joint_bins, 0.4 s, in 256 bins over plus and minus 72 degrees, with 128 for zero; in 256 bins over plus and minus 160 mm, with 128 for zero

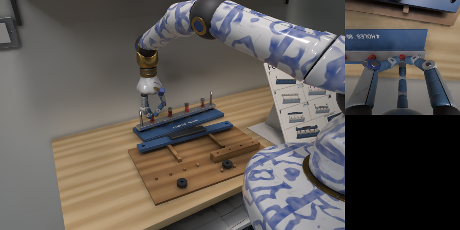R joints -23 66 -21 51 21 65 -59, 669 154 79, 1 0 -100, 44 90 1, 14, tips 0 -15 146, 13 7 146, -13 8 146. Torso joints 569. Base. Camera -121 462 488, 80 -40 -44, -46 -89 -4

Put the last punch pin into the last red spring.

128 128 128 128 128 128 128 37 128 123 129 133 131 129 124 131 129 128 128 128 128
